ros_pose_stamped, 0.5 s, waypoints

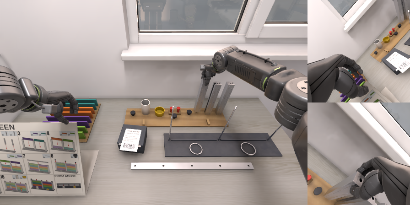R 745 -255 237, 0 0 -100, 100 0 0, 23, tips 13 22 105, 20 57 106, 6 57 105, -8 33 50, -18 33 45. L 446 259 320, 0 0 -100, -99 15 0, 28, tips 13 -19 105, 19 -60 106, 5 -59 105, -8 -34 55, -18 -32 50. Base. Head 0 43. Camera 138 0 665, 73 0 -68, 0 -100 0
right_pose: {position: {x: 0.7446, y: -0.2547, z: 0.2365}, orientation: {x: 0.708, y: 0.706, z: 0.000, w: 0.002}}
right_gripper: {position: 0.0227}
right_thumb: {thumb_x: 0.0125, thumb_y: 0.0218, thumb_z: 0.1046}
right_index: {index_x: 0.0195, index_y: 0.0570, index_z: 0.1057}
right_middle: {middle_x: 0.0056, middle_y: 0.0572, middle_z: 0.1053}
right_ring: {ring_x: -0.0079, ring_y: 0.0332, ring_z: 0.0496}
right_little: {little_x: -0.0178, little_y: 0.0334, little_z: 0.0447}
left_pose: {position: {x: 0.4457, y: 0.2588, z: 0.3201}, orientation: {x: 0.653, y: -0.758, z: 0.000, w: 0.000}}
left_gripper: {position: 0.0284}
left_thumb: {thumb_x: 0.0128, thumb_y: -0.0185, thumb_z: 0.1046}
left_index: {index_x: 0.0195, index_y: -0.0597, index_z: 0.1057}
left_middle: {middle_x: 0.0051, middle_y: -0.0593, middle_z: 0.1054}
left_ring: {ring_x: -0.0080, ring_y: -0.0336, ring_z: 0.0555}
left_little: {little_x: -0.0175, little_y: -0.0324, little_z: 0.0503}
base: {forward: 0.0000, left: 0.0000, turn_left: 0.000}
head: {pan: -0.001, tilt: 0.750}

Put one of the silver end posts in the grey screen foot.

right_pose: {position: {x: 0.6920, y: -0.2063, z: 0.3315}, orientation: {x: 0.708, y: 0.706, z: 0.000, w: 0.002}}
right_gripper: {position: 0.0078}
right_thumb: {thumb_x: 0.0151, thumb_y: 0.0434, thumb_z: 0.0971}
right_index: {index_x: 0.0181, index_y: 0.0452, index_z: 0.1026}
right_middle: {middle_x: 0.0051, middle_y: 0.0464, middle_z: 0.1014}
right_ring: {ring_x: -0.0079, ring_y: 0.0342, ring_z: 0.0480}
right_little: {little_x: -0.0178, little_y: 0.0342, little_z: 0.0437}
left_pose: {position: {x: 0.4448, y: 0.2592, z: 0.3204}, orientation: {x: 0.653, y: -0.758, z: 0.000, w: 0.000}}
left_gripper: {position: 0.0286}
left_thumb: {thumb_x: 0.0129, thumb_y: -0.0183, thumb_z: 0.1046}
left_index: {index_x: 0.0194, index_y: -0.0596, index_z: 0.1057}
left_middle: {middle_x: 0.0051, middle_y: -0.0594, middle_z: 0.1054}
left_little: {little_x: -0.0173, little_y: -0.0324, little_z: 0.0504}
base: {forward: -0.0001, left: 0.0000, turn_left: 0.000}
